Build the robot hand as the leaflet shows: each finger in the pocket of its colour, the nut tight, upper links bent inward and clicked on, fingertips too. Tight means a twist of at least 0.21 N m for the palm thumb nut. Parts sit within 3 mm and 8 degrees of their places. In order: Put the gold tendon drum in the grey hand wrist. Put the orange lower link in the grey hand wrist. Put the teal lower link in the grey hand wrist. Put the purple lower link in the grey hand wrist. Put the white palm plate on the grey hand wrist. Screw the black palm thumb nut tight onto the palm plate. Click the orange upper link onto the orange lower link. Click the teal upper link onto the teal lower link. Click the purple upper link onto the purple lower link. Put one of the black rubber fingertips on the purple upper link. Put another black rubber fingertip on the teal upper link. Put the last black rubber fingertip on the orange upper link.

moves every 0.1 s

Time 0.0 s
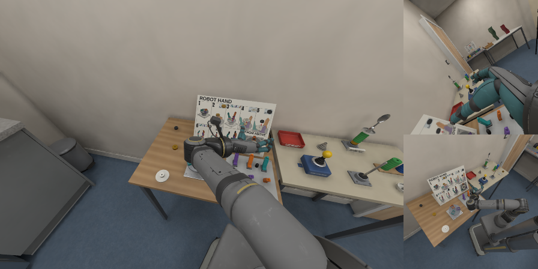C545 R549577331561515578578502438081t513490603i518589604m503590605e535549245 E533545

R501500500
Rm500499500
Ri498500500m500484499
Ri496500500m500463488
R502499500i496500500m501452468
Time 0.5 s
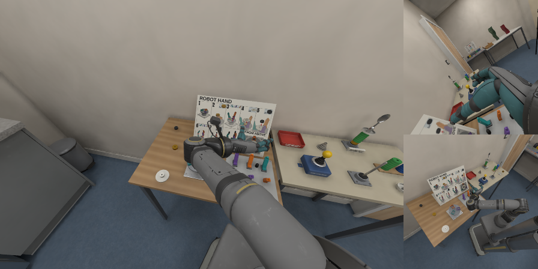C545 R549577331561515578578502438074t513490603i515589604m503564600e535549245 E533545

Ri497500500m502463463
Rm502482472
Rm501495487
Rm500498494
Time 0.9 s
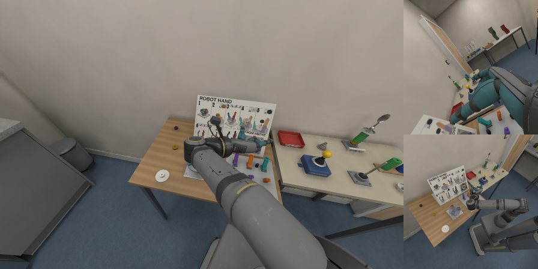C545 R549577331561515578578502438061t513490603i513589604m505536566e535549245 E533545

Rm500500495
B498504501
B492513503
B483524505
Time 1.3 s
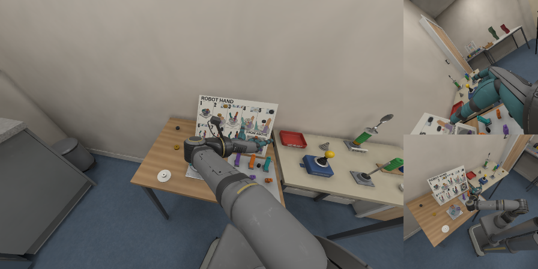C545 R549577331561515578578502438061t513489603i513589604m505537562e536549245 E533545

B476536507
B471544509
B467549510
B466550510
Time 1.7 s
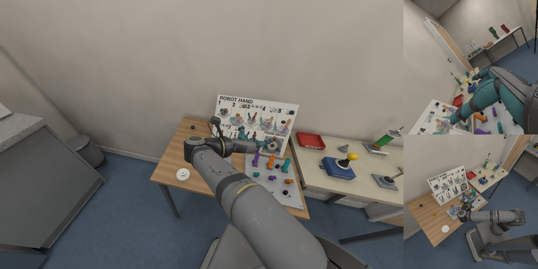C545 R549577331561515578578502438061t513489603i513589604m505537562e538549245 E533545

B468548509
B472542508
B478533507
B485522505
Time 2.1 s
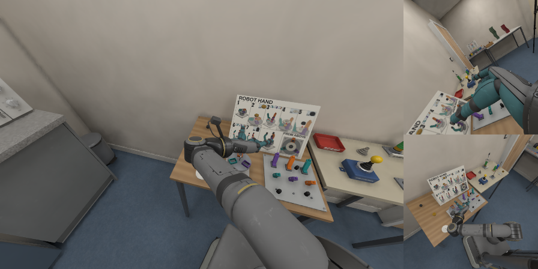C545 R549577331561515578578502438061t513489603i513589604m505537562e538548245 E533545

B494510502
hold
hold
hold
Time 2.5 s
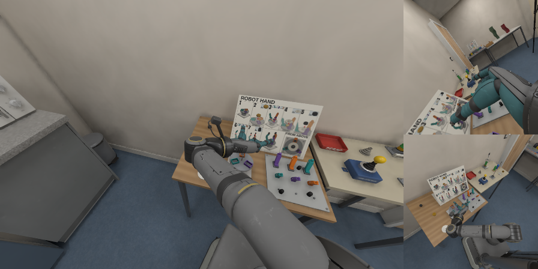C545 R549577331561515578578502438061t513489603i513589604m505537562e535549245 E533545

hold
E491500
R502500500 E467501
E437502
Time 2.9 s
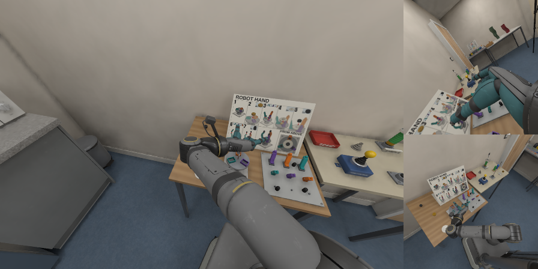C545 R542577334556515582582502443061t513489603i513589604m505537562e534549247 E529545

E415503
E414503
E436502
hold
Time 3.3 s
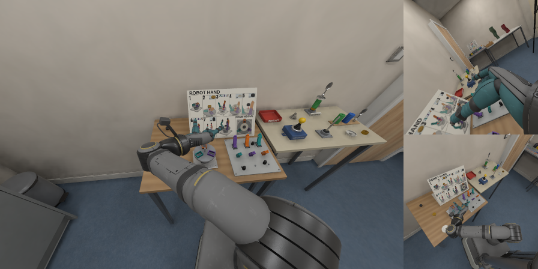C545 R507577341526515595596502473061t513489603i513589604m505537562e527548257 E511546

hold
hold
hold
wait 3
R501499503501499500500
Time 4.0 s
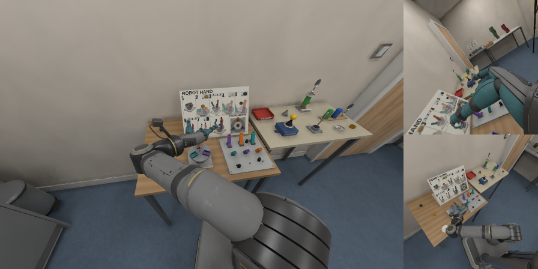C545 R504576341523515596597502476061t513489603i513589604m505537562e527548257 E509546

R497499511503496499500
R491498524506489497500
R481499539509481494500e492503508
R471503552510472491500e491504514
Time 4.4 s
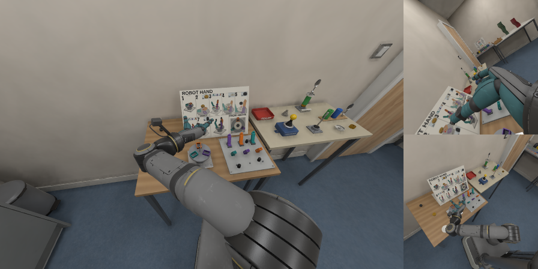C545 R499576349511507599599499489061t513489603i513589604m505537562e525549258 E509546

R461512561508464488500e490506519
R451526565503457485500e489507523
R446546562495453482500e491509528
R446568554486451481500e494509532
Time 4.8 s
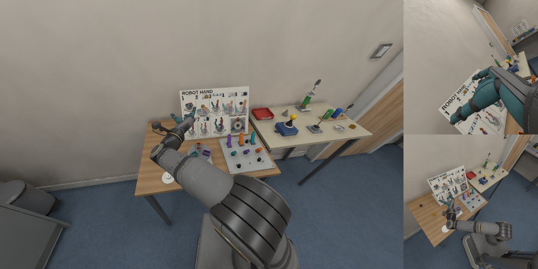C545 R482585370467506594593483533061t513489603i513589604m505537562e520551265 E509546

R453588540477452480500e499509535
R465601524470456481500e503509535
R479605508466462482500e507509534
R492599495466469484500e509508530
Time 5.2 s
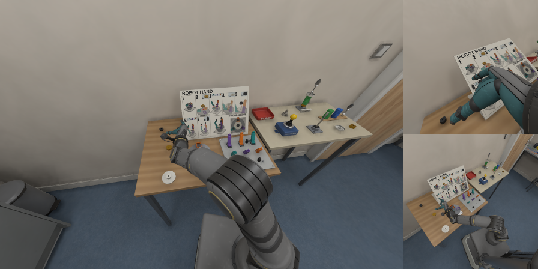C545 R469617377434541563563484576061t513489603i513589604m505537562e520555276 E509546

R501584488470476486500e510506525
R506563486476483490500
R506539489484489493500
R504520493
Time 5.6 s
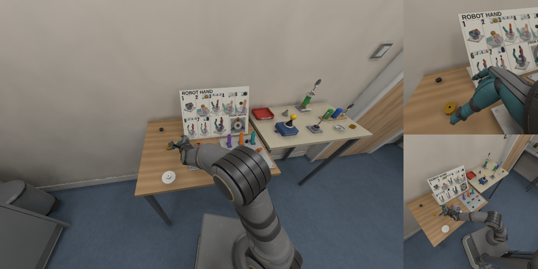C545 R469638372431562537546498589061t513489603i513589604m505537562e522557283 E509546

hold
hold
hold
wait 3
R502498501
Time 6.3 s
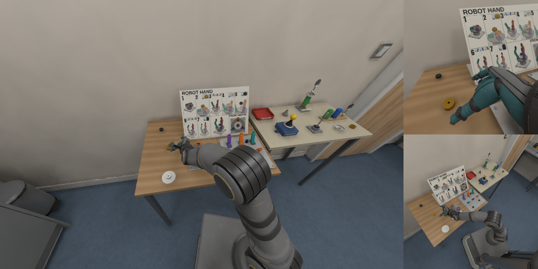C545 R470639372431563535545500589061t513489603i513589604m505537562e522557284 E509546

hold
hold
hold
R496505502t500501500i500499500
R490512505t500506501i500494501
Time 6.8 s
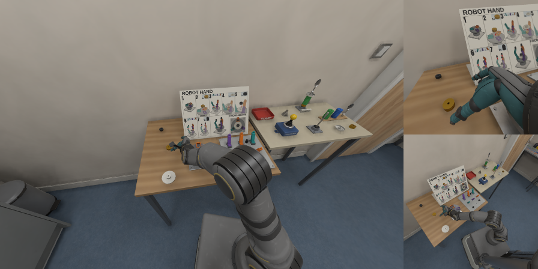C545 R470639372431563535545500589061t513490603i513588604m505537562e522557284 E509546

R481523509t500512501i500489501
R475530511499500501500t500515501i500485501
R472534513t500513500i500486500
R472533514t500502500i500498500
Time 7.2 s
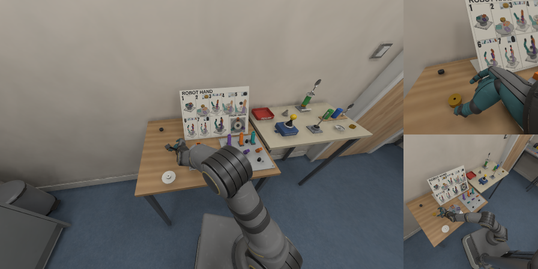C545 R462648375430563534545500589039t513504605i513573605m505537562e516564289 E509546

R476527512t500511500i500489500m500500499
R482520509t500504500i500497500m500500501
R489511505t500510500i500490500m500500499
Rt501521496i501480496m500500498
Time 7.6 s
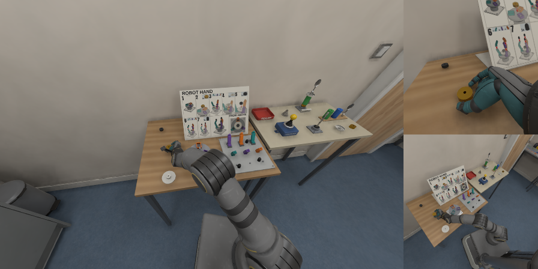C545 R455655378430563534545501589028t513511605i513567605m505537562e510572293 E509546

R499501501t500499500i500502500m500500501
Rm500500501
Rt500491501i500511501
Rt500495500i500505500
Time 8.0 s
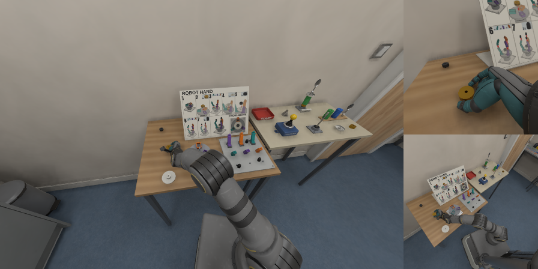C545 R455656379430563534545501589028t513511605i513568605m505537562e510573293 E509546

Rt500501500i499500500
Rt500507500i500496500
Rt500506500i500495500
Rt500505500i500495500
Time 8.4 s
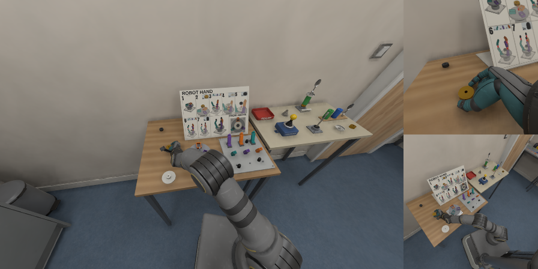C545 R455656379430563534545501589024t513515605i513566605m505537562e510573293 E509546

Rt500505500i500495500
Rt499504500i499495500
Rt499504500i499495500
Rt500505500i500494500
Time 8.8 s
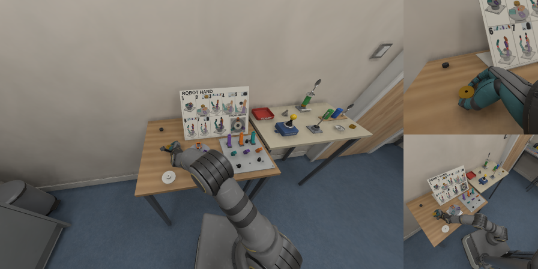C545 R455656379430563535545501589019t513518605i513562606m505537562e510573293 E509546

Rt500500499i500494500
Rt500505499i501494499
Rt500511497i501489497m500500498
Rt501518495i502484495m500500497
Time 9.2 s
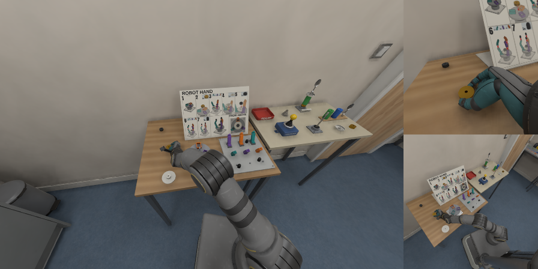C545 R455656379430563534545501589017t513519604i513560605m505537561e510573293 E509546

hold
R502494500t501515497i501487497m500500497
R503485500t501509498i501491498m500500497
R507472498501502500500t501507499i501493499
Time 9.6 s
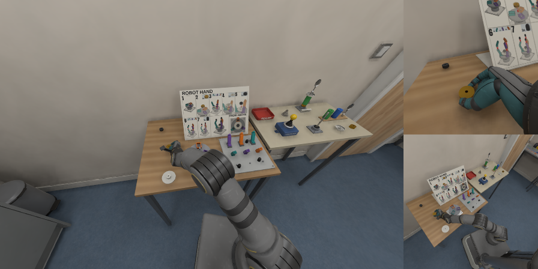C545 R455653378430563534545501589017t513519604i513560605m505537558e510572293 E509546

R514460494501504500500m500500497
R529457487500508500500
R545459480500512500500t501510498i501490498m500500498
R557464474499515500500t501511498i501489498m500500498
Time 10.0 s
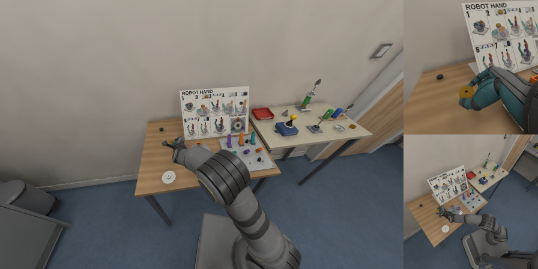C545 R465640374434563541553500585017t513519604i513560605m505537555e515562285 E509546

R564468471500517500500t501513497i501487497
R566470471499517500500t501515496i501486496m500501498
R567471471500518500500t502516496i502484496
R563474472499517500500t502517496
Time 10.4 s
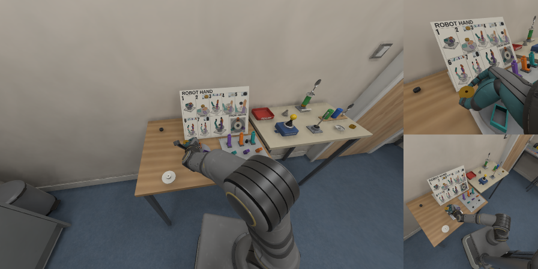C545 R486630365442562553568501573017t513520604i513560605m505538553e526551273 E509546

R556477474499515500500
R545485480499512500500
R532495487500508499500
R519501493500505499500
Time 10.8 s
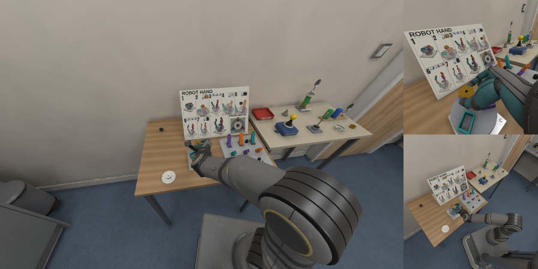C545 R500626359450563559577501564016t513520604i513560605m505538553e538546266 E509546

hold
R504501499
hold
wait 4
R500502500500500501500
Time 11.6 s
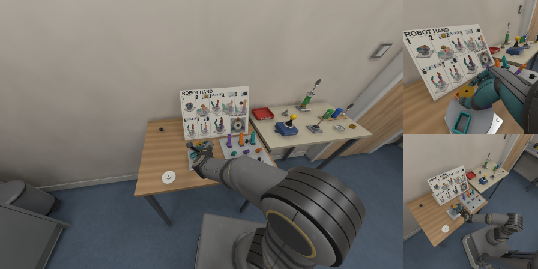C545 R501626359451563560578500563016t513520604i513560605m505538553e538546265 E509546

R500504500
R500506500
R501506500
R501506500
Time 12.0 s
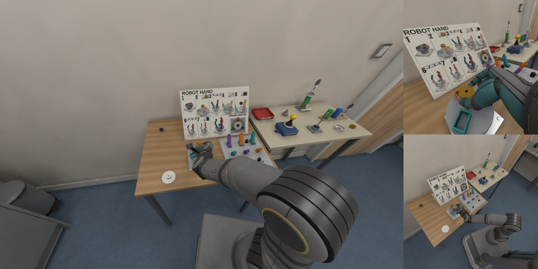C545 R501628359450563560578501563016t513520604i513560605m505538553e537547266 E509546

R501506500
R501507501
R501507501
R501507501
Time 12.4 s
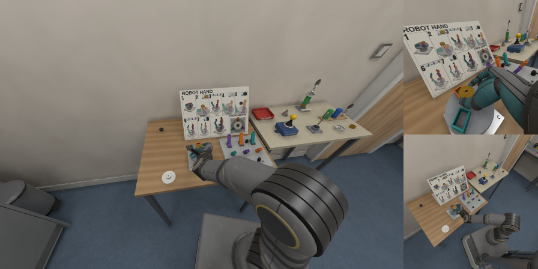C545 R501631359450563560578501563016t513520604i513560605m505538553e536547267 E509546

R501507500
R501507500
R501507501
R501506500
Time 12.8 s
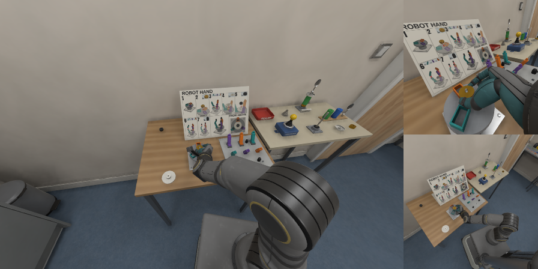C545 R501633359450563560578501563016t513520604i513560605m505538553e534548268 E509546

R501507500
R501507500
R501507501
hold
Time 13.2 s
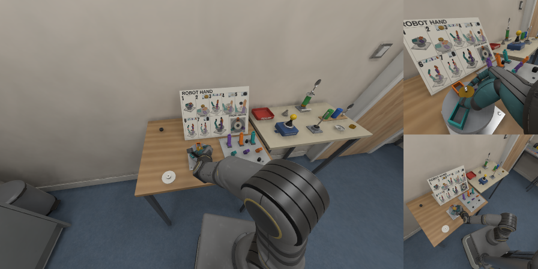C545 R501635359450562560578501563016t514520604i513560605m505538553e532548270 E509546

hold
hold
Rt500512497i501487497m500499500
Rt498491500i499506500m499500504
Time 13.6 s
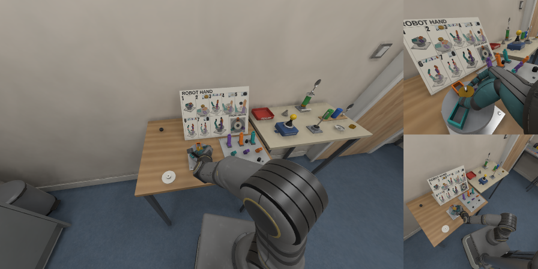C545 R501635359450562560578501563017t515520605i513560605m505537553e532548270 E509546

Rt498488500
Rt498488500m500500504
Rt499490499i500504500m500500504
Rt499500500i503501500m500500504
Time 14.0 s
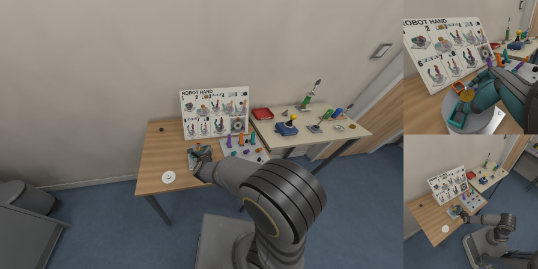C545 R501636359450563560578501563032t512507604i512566605m505537558e532548270 E509546

Rt500504500i503500500m500501504
Rt500506500i503499500m500501505
Ri503499500m500501505
Rm500501505
